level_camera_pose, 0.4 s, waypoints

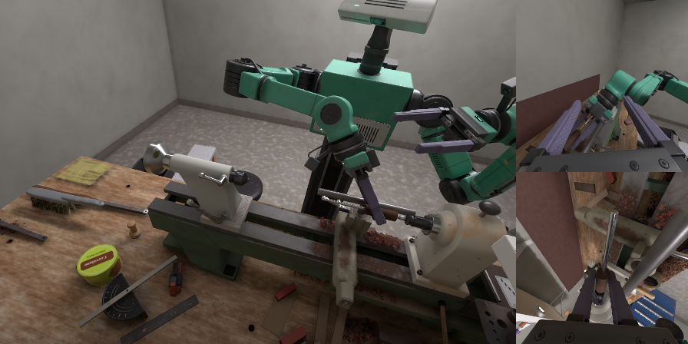R 270 367 317, 45 69 -57, 23 52 82, 22. L 308 214 400, -99 7 -12, -13 -17 98, 80. Camera 660, 4 64 77, 100 -7 0
R567592329545569443523552582022 L577554350401507488487483598080

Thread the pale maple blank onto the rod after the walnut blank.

R567591330545569443523552582032
